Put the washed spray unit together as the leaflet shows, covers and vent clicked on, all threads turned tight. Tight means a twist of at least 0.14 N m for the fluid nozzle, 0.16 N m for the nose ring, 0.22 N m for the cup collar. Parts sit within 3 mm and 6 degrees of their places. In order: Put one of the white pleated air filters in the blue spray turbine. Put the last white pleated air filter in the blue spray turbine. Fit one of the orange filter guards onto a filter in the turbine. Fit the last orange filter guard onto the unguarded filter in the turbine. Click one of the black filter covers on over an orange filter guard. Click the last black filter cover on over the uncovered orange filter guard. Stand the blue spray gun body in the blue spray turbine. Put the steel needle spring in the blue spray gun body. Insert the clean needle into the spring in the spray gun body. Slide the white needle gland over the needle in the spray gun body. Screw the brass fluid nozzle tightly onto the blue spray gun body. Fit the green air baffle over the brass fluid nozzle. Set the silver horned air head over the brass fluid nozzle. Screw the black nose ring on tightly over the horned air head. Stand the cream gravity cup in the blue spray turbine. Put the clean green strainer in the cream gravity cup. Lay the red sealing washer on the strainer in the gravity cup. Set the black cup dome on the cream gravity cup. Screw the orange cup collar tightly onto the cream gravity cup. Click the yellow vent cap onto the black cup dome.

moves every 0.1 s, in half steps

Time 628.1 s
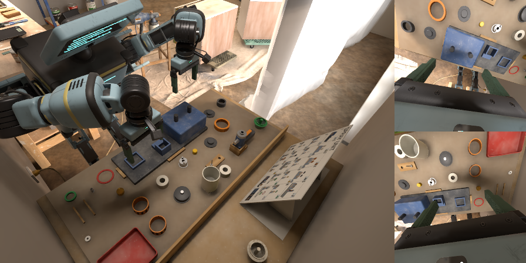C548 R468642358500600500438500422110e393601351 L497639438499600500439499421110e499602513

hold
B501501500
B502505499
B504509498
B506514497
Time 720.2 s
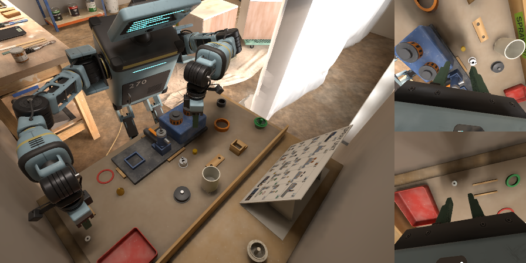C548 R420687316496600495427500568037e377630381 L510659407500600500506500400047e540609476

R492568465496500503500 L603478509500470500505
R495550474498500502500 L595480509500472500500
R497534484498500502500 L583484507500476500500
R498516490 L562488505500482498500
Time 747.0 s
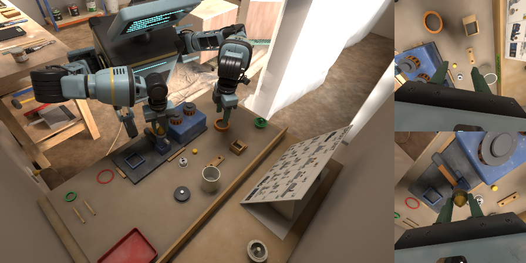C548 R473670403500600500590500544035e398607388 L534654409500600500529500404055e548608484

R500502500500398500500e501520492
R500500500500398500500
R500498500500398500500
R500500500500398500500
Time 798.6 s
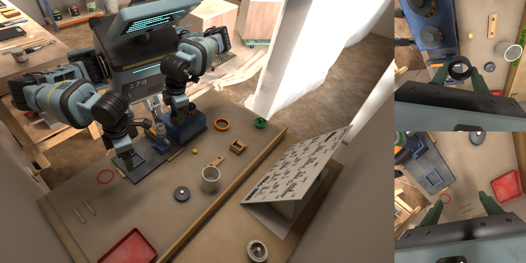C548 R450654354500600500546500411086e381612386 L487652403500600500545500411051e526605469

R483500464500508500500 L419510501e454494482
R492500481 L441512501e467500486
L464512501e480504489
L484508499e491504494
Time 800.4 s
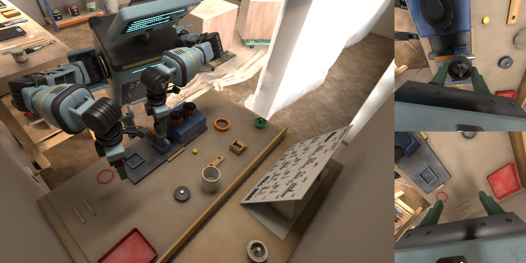C548 R448654349500600500543500410086e382612386 L473666403500600500545500411051e520609465

L500518500
L500508500
hold
hold
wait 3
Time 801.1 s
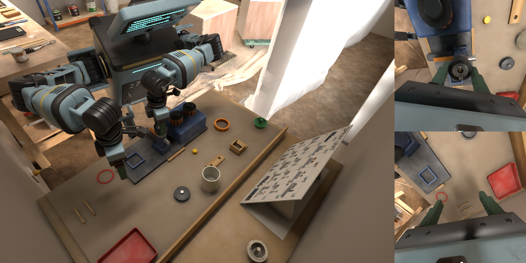C548 R448654349500600500543500410086e382612386 L473668403500600500545500411051e520610464

L500506500
L500514500
L500516500
L500512500
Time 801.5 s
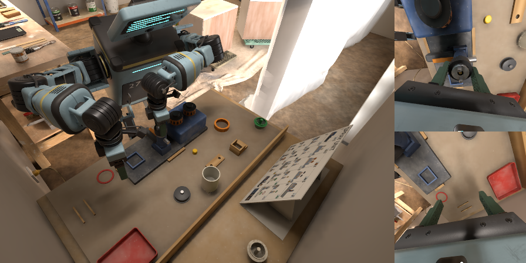C548 R448654349500600500543500410086e382612386 L473670403500600500545500411051e521611464

L500508500
hold
hold
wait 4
L500502500500514500500
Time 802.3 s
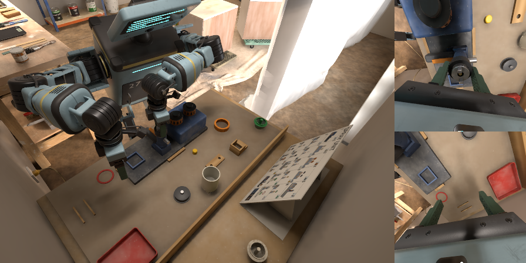C548 R448654349500600500543500410086e382612386 L473671403500600500545500411051e521612464

L500506500500536500500e502504500
L500504500502566500500
L500500500502592500500
L500500500500606500500e508516497
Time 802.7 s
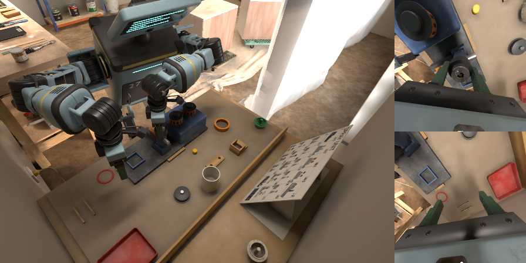C548 R448654349500600500543500410086e382612386 L473672403500600500501500400051e522614463

L500500500500610500500
L500500500502608500500
L500500500502608500500e504514497
L500500500502608500500
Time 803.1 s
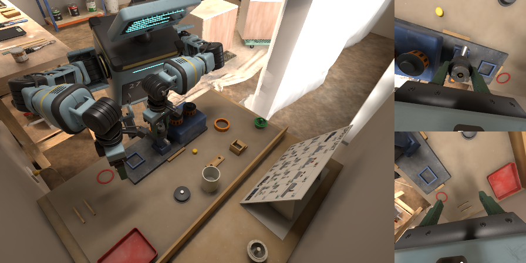C548 R448654349500600500543500410086e382612386 L473672403500600500429500430051e523618462

L500500500502608500500
L500500500502608500500e499510496
L500500500500608500500
L500500500500608500500
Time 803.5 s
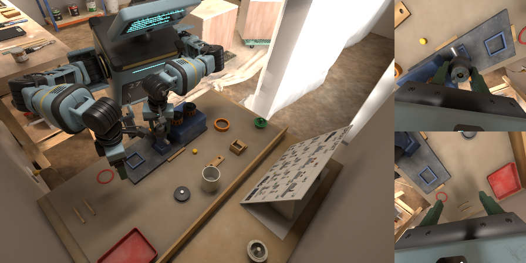C548 R448654349500600500543500410086e382612386 L473672403500600500400500503051e523621462

L500500500502610500500e500508498
L500498498502610498500
L500498498500608498500
L500500500500608500500
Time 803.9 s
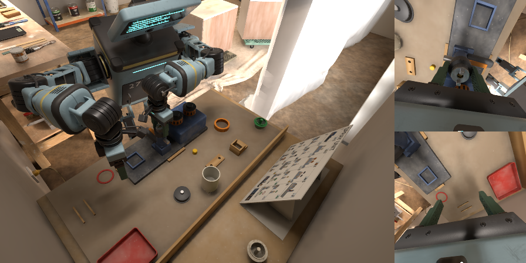C548 R448654349500600500543500410086e382612386 L473672403500600501433500574051e523623461

L500500500500610500500e504506501
L500500500500608500500
L500500498500608500500
R498502500 L500500498500608500500
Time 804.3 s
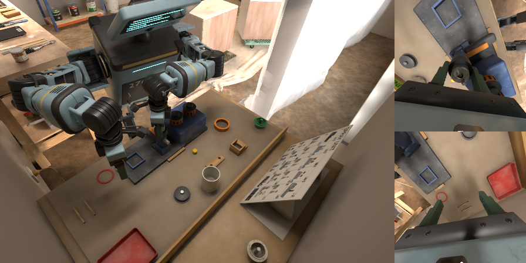C548 R448654349500600500543500410086e382612386 L473672403500600501509499600051e524626460

L500498498500608498500e502504502
L500498500500608498500
L500498500500608500500
L500498500500608500500e500504498
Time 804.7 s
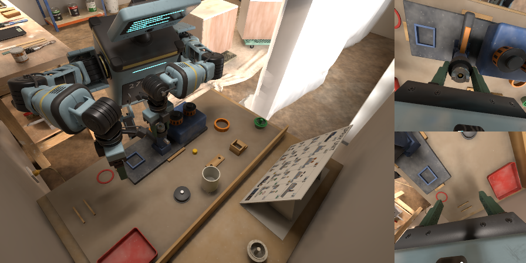C548 R448654349500600500543500410086e381612386 L473672403500600501578500563051e524628460

L500498500500608500500
L498498500500608500500
L500498498500610500500e502502502
L500498498502608500500
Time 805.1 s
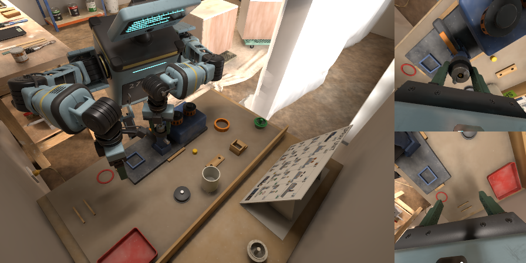C548 R448654349500600500543500410086e381612386 L473672403500600500599500487051e524629460

L500498500500600500500
L498498500500564500500
L500498500500524500500
hold
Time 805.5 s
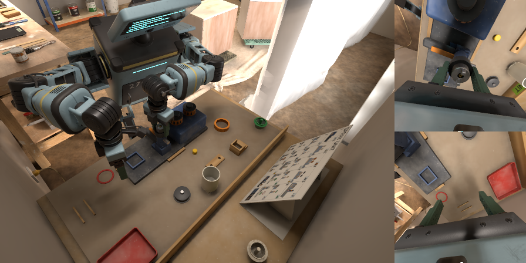C548 R448654349500600500543500410086e381612386 L473672403500600500582500442051e524630460

hold
L500498500500480500510
L500498500498456500508e500492500
L500500500498428500500
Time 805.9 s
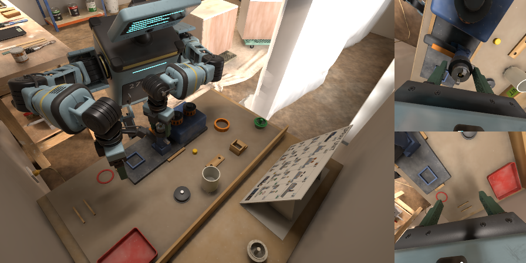C548 R448654349500600500543500410086e382612386 L473672403500600500589500455061e524629460

L500502500500404500500
L500500500500392500500e501490504
L500500500498390500500
L500500500498390500500
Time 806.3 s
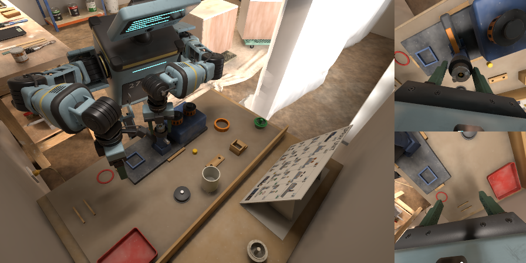C548 R448653349500600500543500410086e381612386 L473671403500600500596500529059e524627460

L500504502500390502500e502496502
L500500500500390502500
L500498500500388500500
L500498500498390500500e500488500
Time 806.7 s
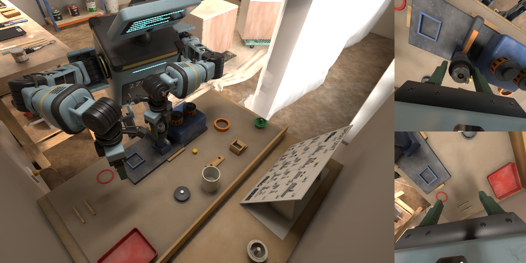C548 R448654349500600500543500410086e381612386 L473672403500600500543500590059e524627460

L500500500498390500500
L500500500500390500500
Re502500500 L500500500500390500500e498490502
L500500500498392500500
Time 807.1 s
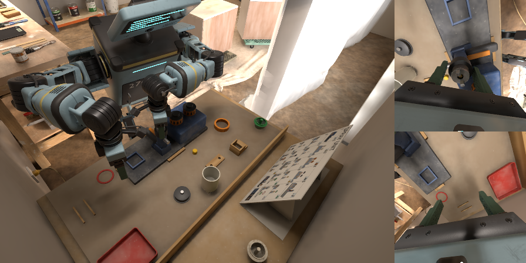C548 R448654349500600500543500410086e381612386 L473672403500600500463500593059e524625461

L500500502498390500500e501486504
L500500502500388502500
L500500500500390502500
L500500498498390500500e496484503
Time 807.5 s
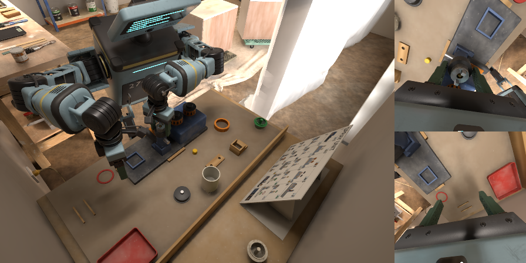C548 R448654349500600500543500410086e381612386 L473672403500600500407500537059e524623461

L500500500498388500500
L500500500498390500500
L500500500500390502500e498490502
L500500500500390502500
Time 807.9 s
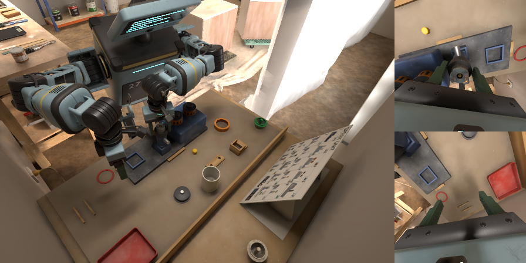C548 R448654349500600500543500410086e381612386 L473672403500600500410500457059e523619462

L500500500498396500500e496484503
L500502500500436500500
L500498500500478500500
hold
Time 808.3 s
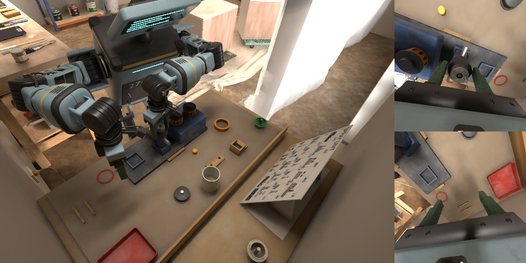C548 R448654349500600500543500410086e381612386 L473672403500600500441500419059e523617462

hold
L500500500500520500488
L500500500500544500500
L500500500500572500500e502508498
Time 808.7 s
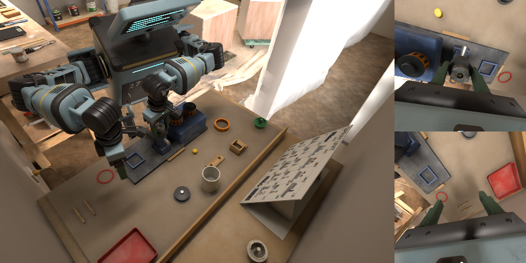C548 R448654349500600500543500410086e381612386 L473672403500600500430500429051e523618462

L500500500500596500500
L500500500500608500500
L500500498502612500500e500508498
L500500498502610500500
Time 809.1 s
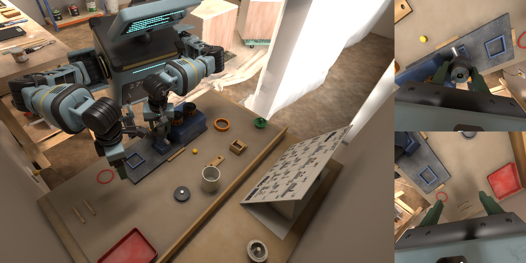C548 R448654349500600500543500410086e381612386 L473672403500600500400500497051e523621462

L498500500500610500500
L500500500500610500500
L500500500500610500500e502508498
L500500500502612498500
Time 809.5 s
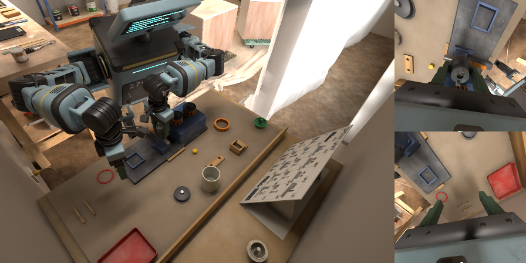C548 R448654349500600500543500410086e381612386 L473672403499600500430500571051e524624461

L498500500500612498500
L500500500500612500500e501508496
L500500498502610500500
L500500498502610500500
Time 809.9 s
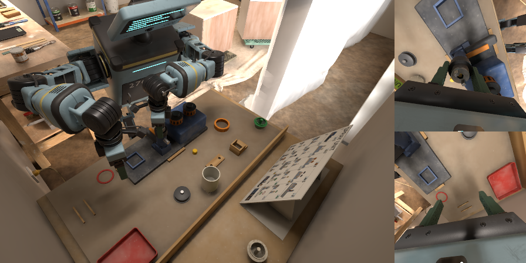C548 R448654349500600500543500410086e381612386 L473672403500600500504500600051e524626461

L498500500500610500500e502506500
L500500500500610500500
L500500500500612500500
L500500500500610500500e502506500
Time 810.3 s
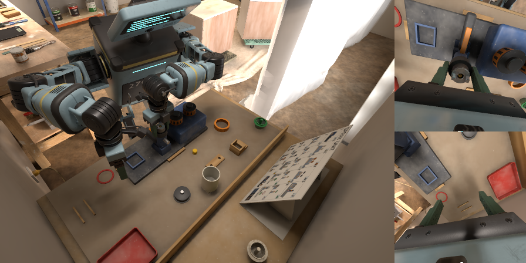C548 R448654349500600500543500410086e381612386 L473672403500600500576500565051e524628460

L500500500500610498500
L500500500500612498500
L500500500502612498500e498504498
L500500500502610498500
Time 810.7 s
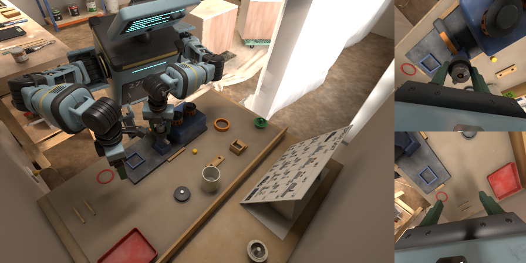C548 R448654349500600500543500410086e381612386 L473672403500600500599500488051e524629460

L500500500500602498500
L500500500500566500500
L500500498500524500500
hold
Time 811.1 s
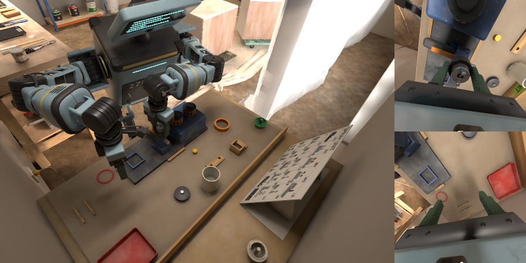C548 R448654349500600500543500410086e381612386 L473672403499600500582501442051e524630460

hold
L500500500500480498510e498490500
L500500500498458500508
L500500500498428500500
